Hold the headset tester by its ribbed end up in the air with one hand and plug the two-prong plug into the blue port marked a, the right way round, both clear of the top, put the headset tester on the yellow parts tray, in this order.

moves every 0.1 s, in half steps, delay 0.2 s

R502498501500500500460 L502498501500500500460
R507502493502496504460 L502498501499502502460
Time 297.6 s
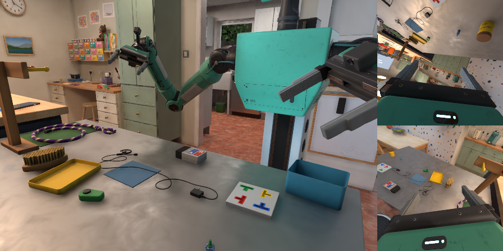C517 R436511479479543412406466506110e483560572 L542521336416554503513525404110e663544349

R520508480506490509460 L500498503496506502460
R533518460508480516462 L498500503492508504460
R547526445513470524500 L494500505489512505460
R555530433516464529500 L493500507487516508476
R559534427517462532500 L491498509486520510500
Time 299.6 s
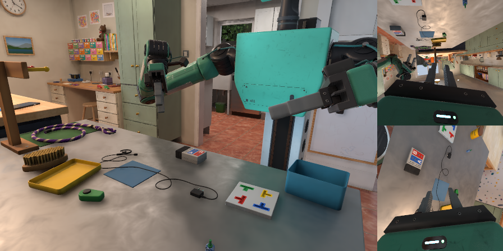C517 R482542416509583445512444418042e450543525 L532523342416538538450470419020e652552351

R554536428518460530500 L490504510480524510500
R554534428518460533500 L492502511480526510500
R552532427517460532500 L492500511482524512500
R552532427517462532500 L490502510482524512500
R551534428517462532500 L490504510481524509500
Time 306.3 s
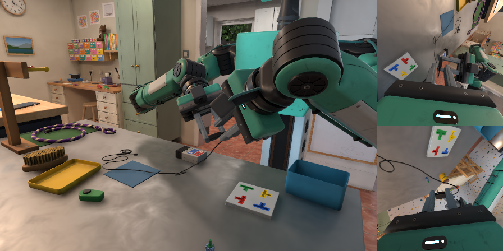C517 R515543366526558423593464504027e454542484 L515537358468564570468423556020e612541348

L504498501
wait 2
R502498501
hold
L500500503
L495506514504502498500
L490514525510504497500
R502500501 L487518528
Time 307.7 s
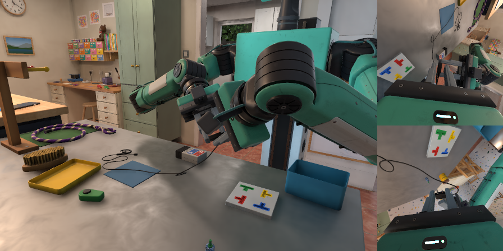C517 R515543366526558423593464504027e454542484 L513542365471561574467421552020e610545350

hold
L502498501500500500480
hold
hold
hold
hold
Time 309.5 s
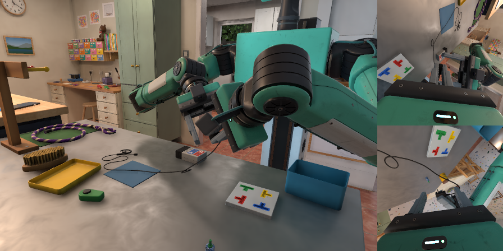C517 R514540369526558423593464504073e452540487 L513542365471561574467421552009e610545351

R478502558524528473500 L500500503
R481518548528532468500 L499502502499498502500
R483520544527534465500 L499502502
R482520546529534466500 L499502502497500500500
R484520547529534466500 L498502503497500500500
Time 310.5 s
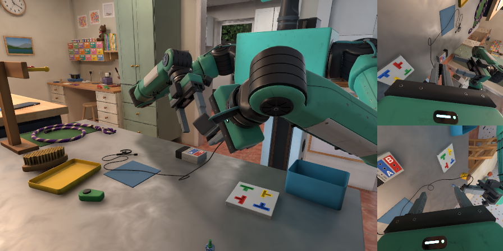C517 R503545397524576439548436440073e449540507 L511543366470563571467423554009e610546351

R485518546526534467500 L497506505
R485518546526534467500 L497506505496500502500
R486518547529532466500 L497504505494498501500
R486516547529532466500 L495504504
R486516547529534466500 L496504502497498500500
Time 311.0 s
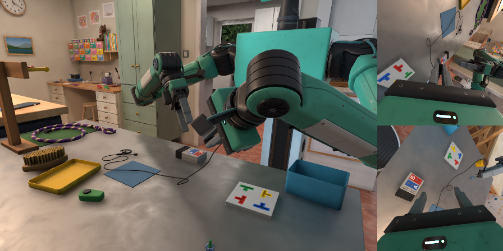C517 R499550409532581450506446416073e449540518 L510545367468565569468424557009e610546351

R485516546529534466500 L497504505496500502500
R486516544529534466500 L498504503
R487516545528534468500 L498504503497500500500
R487514545528534468500 L499502502497498500500
R491526540525530469500 L499502502
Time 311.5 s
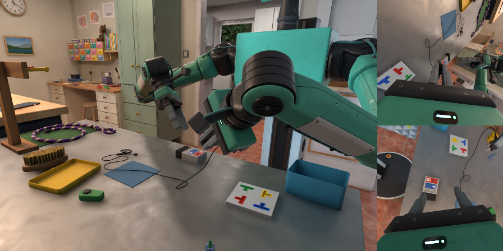C517 R495555421543580460465474410073e449539531 L508547367467567567468426559009e609546351

R496546529520524475500 L499502502499500502500
R503556517514516483500 L499502502499500502500
R507552505506508492500 L500500503
R507536497501502498500 L502500501
R504518498 L502500501499500502500
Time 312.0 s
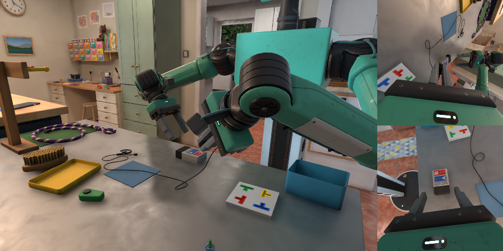C517 R493565429553577463443500418073e452540540 L507548368466568566469426560009e609547352

R503506500
hold
hold
hold
hold
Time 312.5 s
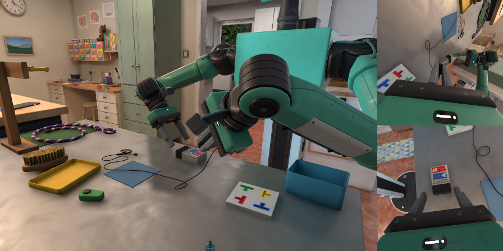C517 R494569428553577463443500418073e453541540 L507548368466568565469426560009e609547352

hold
R503498500 L504498501
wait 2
L503498500
hold
R506500499500500500494
R510510493500502500500
R518524486
R521532481498502499500
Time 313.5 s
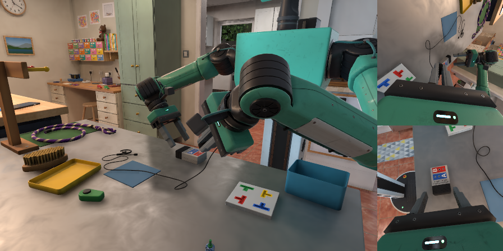C517 R495571427553577463442500418067e453542539 L507548368466568565469426560009e609547352

R524532480
R522526486
R517518490
R511510495
hold
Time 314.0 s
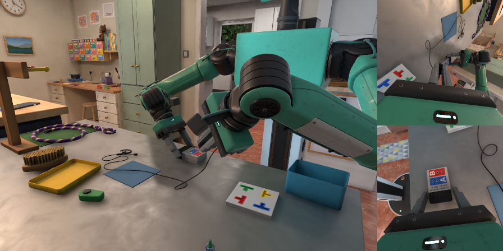C517 R499578423553576462442500419067e454547536 L507548368466568565469426560009e609547352

R503500500
hold
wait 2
R502498501500500500460
R502498501500500500460
R502498501500500500460
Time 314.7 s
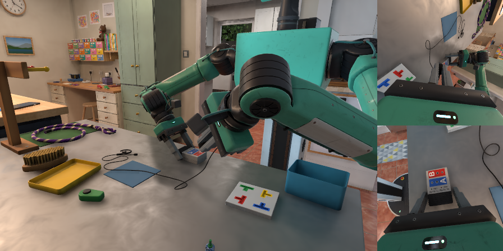C517 R500579423553576462442500419058e455548535 L507548368466568565469426560009e609547352

R502498501500500500490
R502498501500500500490
R502498501500500500490
R502488501 L497494505496500499500
R502472501 L486488512489498502500
R496450495502504501500 L471482524481498506500
R483430486503512502500 L458476531473496507500
R462426471505524506500 L443468538464496509500
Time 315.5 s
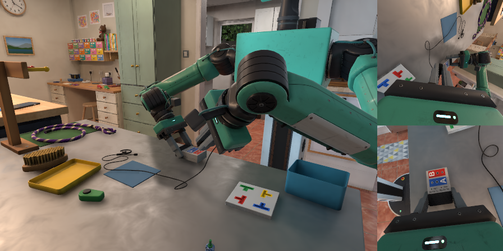C517 R499575423553576462441500419055e453546534 L505547369465571561469430564009e607545351

R436438455507536507500 L436464545457494511500e444464507
R422452444510544510500 L433460546456494513500
R417454441512548511500 L432458547456494513500
R419454442512548511500 L432458547456494513500
R422456447510546510500 L432458547456494513500
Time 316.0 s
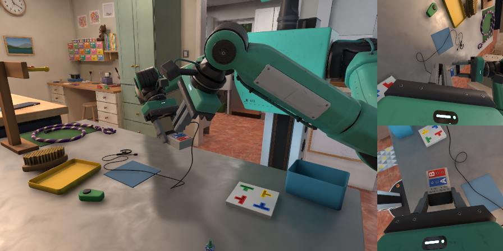C517 R485560412536582455421501439055e449540524 L489539380456584533472452583009e593535353

R435462456509538509500 L437472544462496512500e437460526
R454472467505528506500 L444500537471496509500e450484528
R475482480504518505500 L459522527484498506500e465500524
R490492490 L477528515e481508516
R498494496 L490522507499500502500e490510510
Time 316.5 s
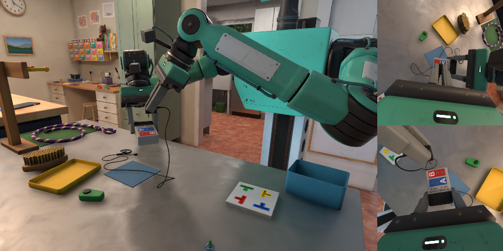C517 R467551401515587454405500468055e447535512 L472534391447585503472479594009e579526359

L498512503e495510507
hold
hold
L503498500
hold
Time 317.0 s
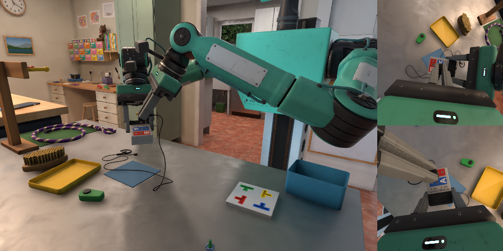C517 R466550400513588454405499470055e447535512 L469538393446584502472480594009e578528360

R503498502500502500500
hold
R503496500
R503496500 L503502502
L502508504503504500500
L501510506504504501500
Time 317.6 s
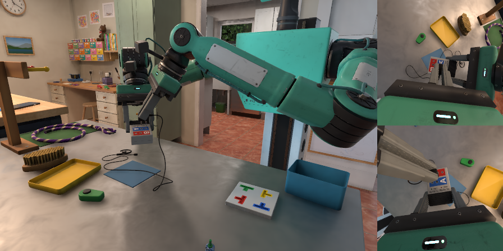C517 R466550400513588454404499471055e447535512 L469539393446584502472480594009e578528360

L502508504
L503508502
L503508502
L502508504
L503512502
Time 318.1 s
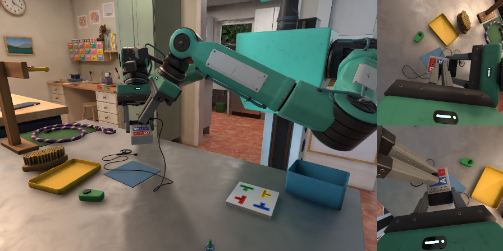C517 R466551400513588454404499471055e447535512 L469541394446584504473478594009e579530361

L502516504502502501500
L502520504
L503520502502500504500
L505520503503500507500
L505520503504500505500
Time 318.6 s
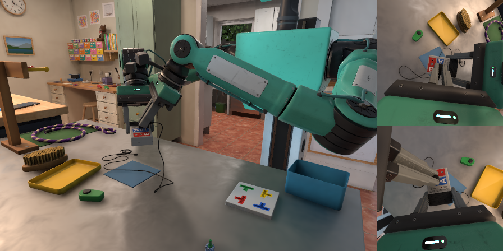C517 R466552400512589456404498471055e447535512 L469545394444582506474476594009e580533361

L502518504506502502500
L500518503507502497500
L500520503507504490500
L502518504503504490500
L502514504498502496500
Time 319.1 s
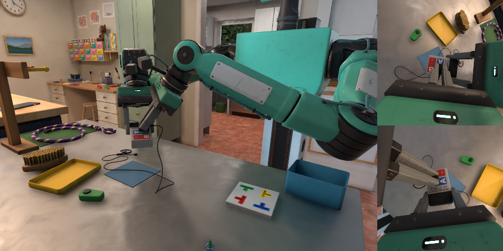C517 R466552400512589456404498471055e447535511 L469546394445583511475471592009e581535361

L504510505497500500500
hold
L502512504
hold
hold
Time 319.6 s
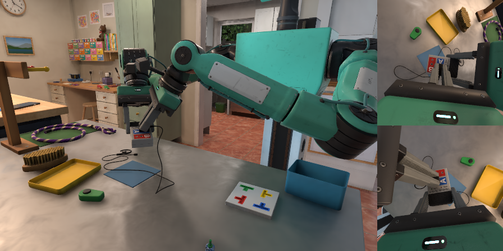C517 R466552400512589455404498471055e447535512 L469546394444583510475472593009e581534361

L503502502
L503492500497500498500
L502486497
L502484497496502499500
L502486497
hold
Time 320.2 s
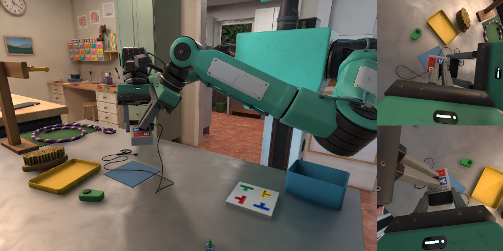C517 R466550400513588453404499471055e447535512 L468544394446583508475474593009e580532360

L504492498
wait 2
L503496500500500500511e497506505
L503500500
R503504502502498501500 L507494500
L514484500499500502500
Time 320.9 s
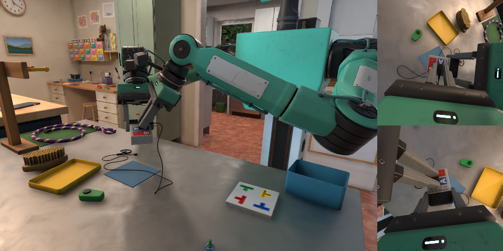C517 R466550400513588454404499471055e447535512 L468544394446584508475475593020e580532361

L522470501
R500498500500502500500 L526462499
R481502496497508500500 L530450496
R458506490493516500500 L532442496498498499500
R427510482488526499500 L531434498496498499500e503472490
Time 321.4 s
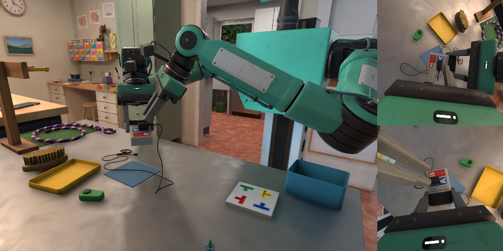C517 R463551399511587452403498474055e447535512 L474535393445583508475475593020e582529358

R404514476484534498500 L530432499496498499500
R388516474481540499500 L528434498496498499500
R382516472480544500500 L528434495496498499500
R378516472480544500500 L525442496
R382520472480542500500 L521452498498498499500
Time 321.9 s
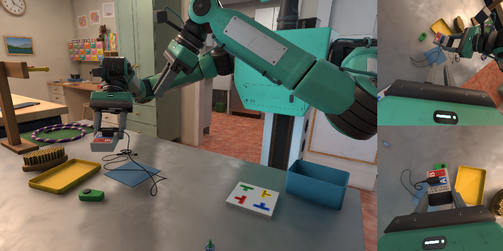C517 R436556393494579439400498508055e448538516 L481518392446584503473479594020e582520355

R407544478484534501500 L516466499498498499500
R439566486489524502500 L512474501
R470566494 L507484500
R491548499
R504528501 L504498501
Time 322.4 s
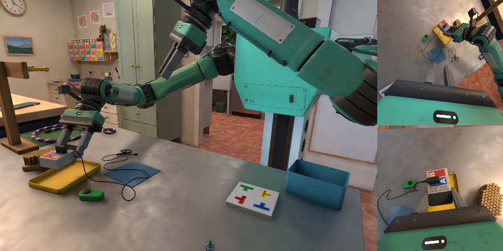C517 R417568389480573434404500529055e450544515 L483511392446584502472480594020e583514354

R504512501 L504498501
R504500501
hold
hold
hold
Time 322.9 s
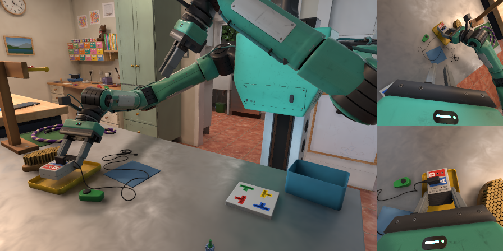C517 R418572389480573434404500529055e451546515 L483511392446584502472480594020e583514354

R504506501
R506516502
R506522502
R503518502
R503514502
R503510502
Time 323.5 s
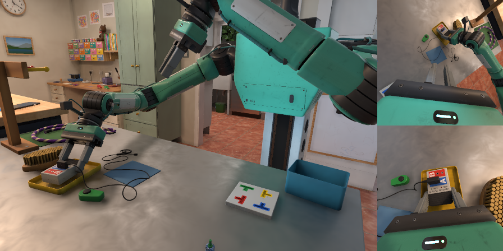C517 R418577389480573434404500529055e452547516 L483511392446584502472480594020e583514354

R503504500
hold
hold
R502498501500500500500
hold
hold
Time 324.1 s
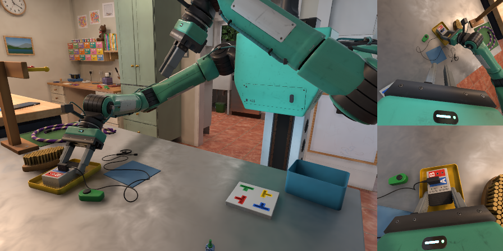C517 R418578389480572434404500529055e452548516 L484511392446584502472480594020e583514354

hold
R502496501
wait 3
R504496501500500500510
hold
R503498500
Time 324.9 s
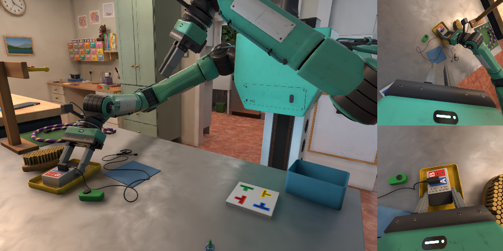C517 R418578389480572434404500529065e452548516 L483511392446584502472480594020e582514354

R502492504
R507480510502500501500
R509460521
R512440531500500500500
R517424542
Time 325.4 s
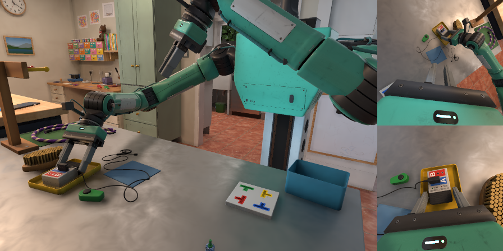C517 R419572392480573434404500529065e451546518 L483511392446584502472480594020e583514354

R524418546
R527420549
R528428550
R524442542
R520458531
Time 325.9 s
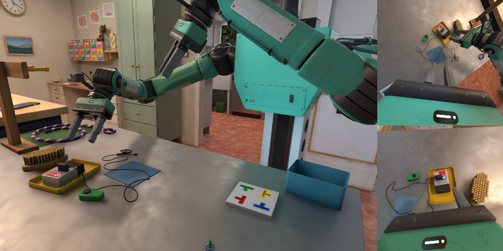C517 R425553405480572434404500529065e449538529 L484511392446584502472480594020e583514354

R512474518500500500500
hold
hold
hold
hold
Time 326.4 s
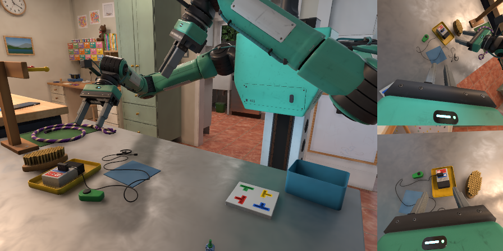C517 R426549408480572434404500529065e448535533 L483511392446584502472480594020e583514354

hold
hold
hold
hold
hold
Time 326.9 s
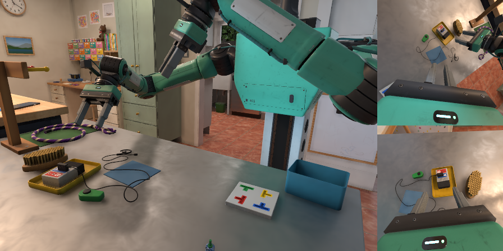C517 R426549408480572434404500529065e448535533 L483511392446584502472480594020e583514354

hold
hold
hold
hold
hold
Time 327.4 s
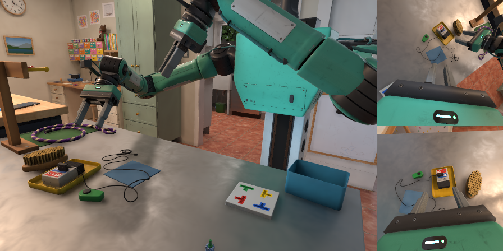C517 R426549408480572434404500529065e448535533 L483511392446584502472480594020e583514354

done
